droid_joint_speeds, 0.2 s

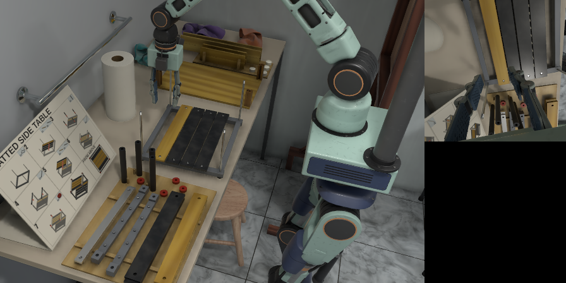R joints 11 42 1 93 -1 45 78, 561 -90 200, 0 0 -100, -100 -6 0, 54. Torso joints 444. Camera 135 1094 1049, 17 -76 -63, -96 -27 7

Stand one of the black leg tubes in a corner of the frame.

[-0.39, -0.12, 0.02, -0.11, -0.01, 0.26, 0.25, 0.61, 0.000]
